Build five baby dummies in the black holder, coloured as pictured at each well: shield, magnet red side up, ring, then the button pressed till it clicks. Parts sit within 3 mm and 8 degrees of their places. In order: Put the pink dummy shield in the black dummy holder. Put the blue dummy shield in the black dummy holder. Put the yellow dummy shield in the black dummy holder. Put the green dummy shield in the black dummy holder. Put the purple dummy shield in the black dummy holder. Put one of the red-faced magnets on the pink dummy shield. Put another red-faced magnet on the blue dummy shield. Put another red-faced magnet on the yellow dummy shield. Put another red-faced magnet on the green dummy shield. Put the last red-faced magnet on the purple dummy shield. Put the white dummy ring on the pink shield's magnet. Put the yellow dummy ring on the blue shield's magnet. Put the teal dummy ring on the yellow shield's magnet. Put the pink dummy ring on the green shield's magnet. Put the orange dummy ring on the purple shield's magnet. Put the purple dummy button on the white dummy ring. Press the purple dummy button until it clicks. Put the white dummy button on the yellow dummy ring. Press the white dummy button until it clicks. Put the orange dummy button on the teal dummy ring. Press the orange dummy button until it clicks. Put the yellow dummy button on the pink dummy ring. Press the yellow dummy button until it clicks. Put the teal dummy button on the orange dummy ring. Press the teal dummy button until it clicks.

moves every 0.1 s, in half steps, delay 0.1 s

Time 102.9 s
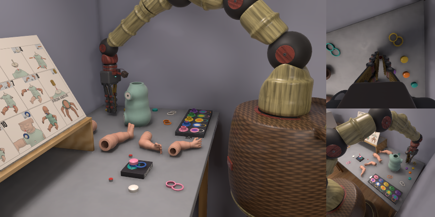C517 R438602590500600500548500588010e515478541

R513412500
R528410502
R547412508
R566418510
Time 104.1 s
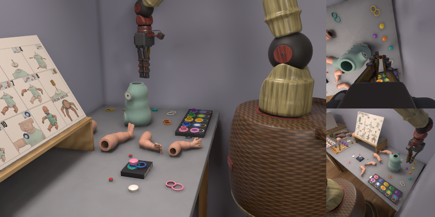C517 R480561590499600500546500589010e548442530

R598500459
R593506450499498497500
R586524446499498497500
R576542444499496497500
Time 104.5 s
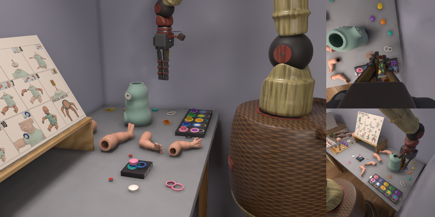C517 R500563581499600500544500590010e562434522

R570556443
R564562442
R558566439
R553568441500498500500
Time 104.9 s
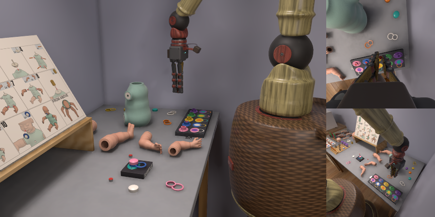C517 R515576568500600500543500590010e567432517

R542570449
R532568462
R518558477
R507542490
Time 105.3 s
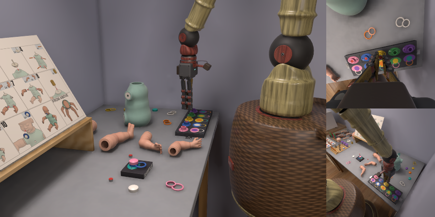C517 R522590559500600500542500591010e566435517

R504522497
R503506499
R504500497
hold
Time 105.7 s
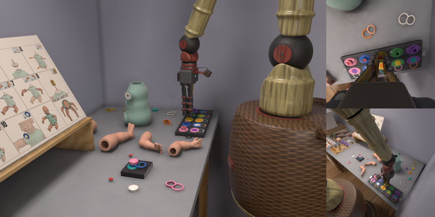C517 R523596559500600500542500591010e563438520

hold
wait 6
R505498498
R505502498
R503502499
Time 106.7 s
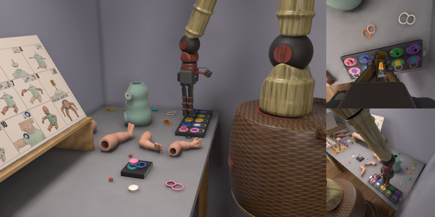C517 R523596558500600500542500591010e563438520

R501502498
R501502498
hold
hold
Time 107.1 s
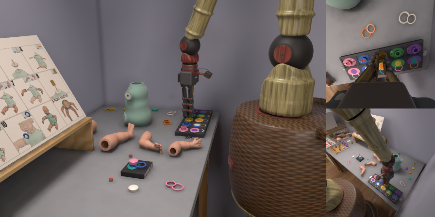C517 R523597558500600500542500591010e563439521

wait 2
R503498499
R503494499
R503492499
R502492496
R502492496
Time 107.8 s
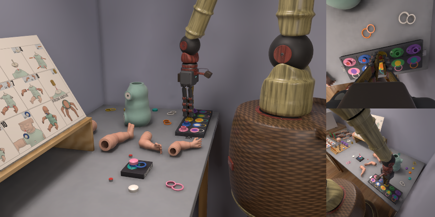C517 R523597559500600500542500591010e563439521

hold
hold
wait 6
R503498499
R503500499
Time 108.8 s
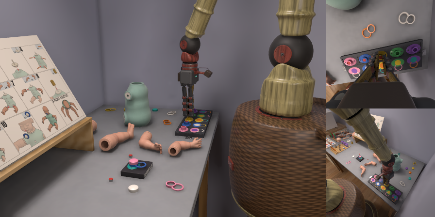C517 R523596558500600500542500591010e563438520

R504502497
R502502496
R501502498
hold
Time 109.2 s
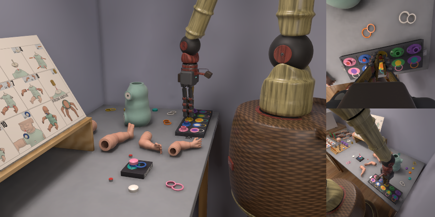C517 R523598558500600500542500591010e563439521

R503500499
hold
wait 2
R501496498500500500508
hold
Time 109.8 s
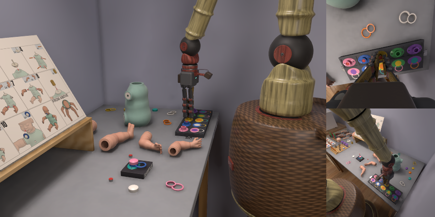C517 R523598558500600500542500591010e562439521

hold
hold
hold
hold
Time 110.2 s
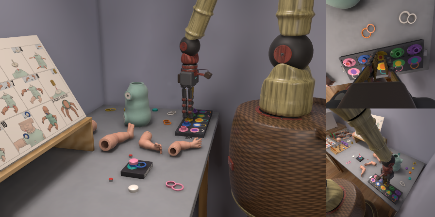C517 R523598558500600500542500591018e562439521

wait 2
R504486497
R502472496500500500510
R495446491
R490428480500498500500
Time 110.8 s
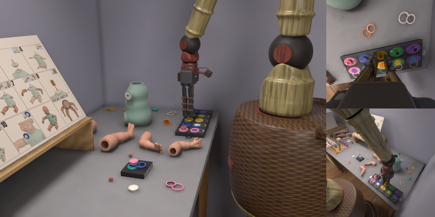C517 R523595558500600500542500591018e564438519

R475428459500496500500
R463444440500496500500
R449466422500494500500
R442486414498494499500
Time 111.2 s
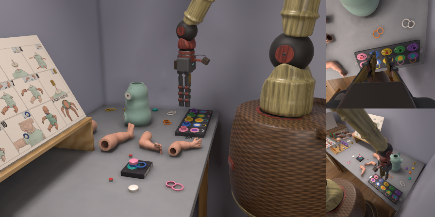C517 R519583552500600500540500591028e570431509

R441496411498494499500
R442498409498492499500
R443498408497492501500
R443498408499494502500
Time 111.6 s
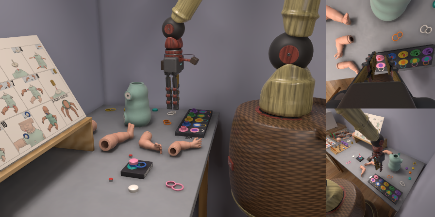C517 R505580532501600501535499594028e566431503

R440498409499494502500
R440498409496494503500
R440500409496494503500
R441500411497492501500
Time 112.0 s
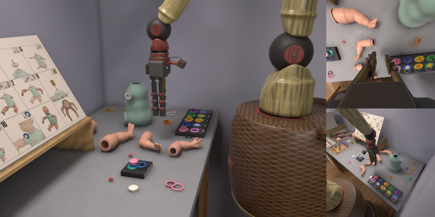C517 R493580515501600502531498595028e559432497

R441504411497492501500
R441510411497494501500
R444526415497494501500
R447544421497494501500
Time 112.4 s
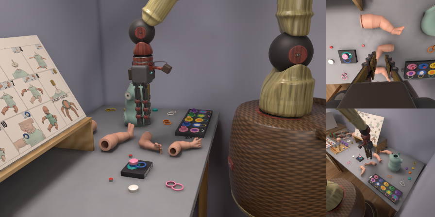C517 R480581495501600501526499596028e550436490

R458556435497496501500
R469556454497496501500
R484546474
R495534491
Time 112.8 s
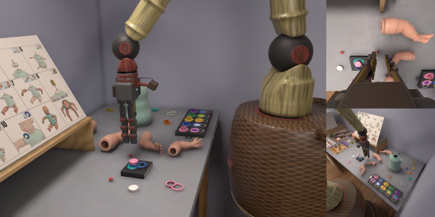C517 R469592479501600501522499597028e537444484

R500520500498500504500
R504508502
hold
R502498501
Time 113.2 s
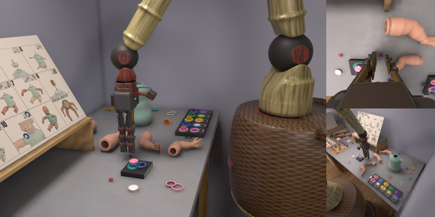C517 R468598477500600500522500598028e534447483

hold
hold
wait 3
R500498504
hold
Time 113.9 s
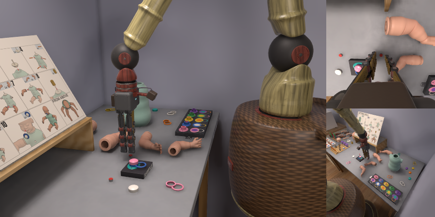C517 R468598477500600500522500598028e534447483

R502498505
hold
hold
R502496501
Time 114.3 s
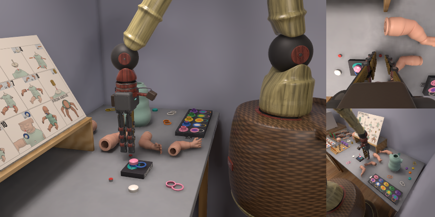C517 R468598478500600500522500598028e534447483

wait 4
R504502502500500500491
R504508502
R504516502
R504518502
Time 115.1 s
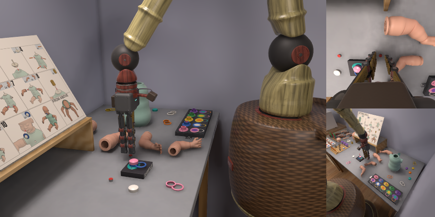C517 R468599478500600500522500598027e533447483

R504518502
R504512502
R504506502
hold
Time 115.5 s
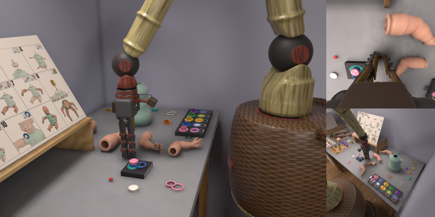C517 R468604478500600500522500598019e531450483

hold
hold
R501498503500500500488
hold
hold
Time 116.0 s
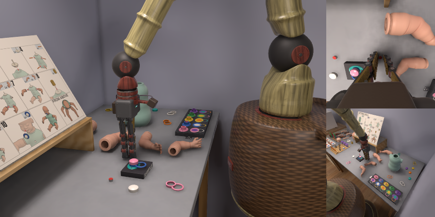C517 R468604478500600500522500598019e530450483

R502496501
hold
hold
hold
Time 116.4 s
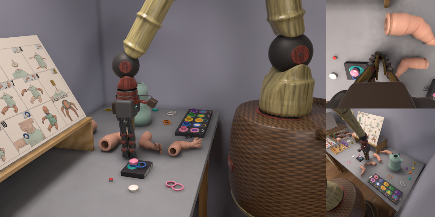C517 R468604478500600500522500598010e530450483

hold
hold
hold
R504486502
R503470504
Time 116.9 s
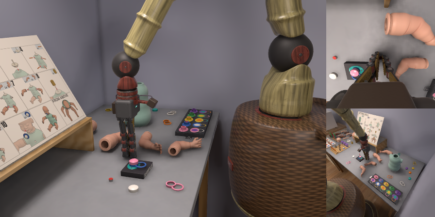C517 R468604478500600500522500598009e530450483

R506444510
R514424522
R526416544
R542426565
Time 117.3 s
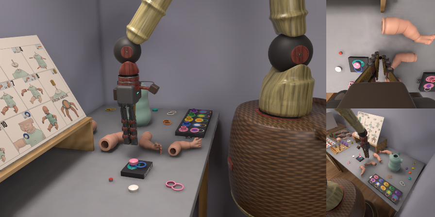C517 R470591481500600500522500598009e537444485

R551450583
R556474592
R557492594
R558498595
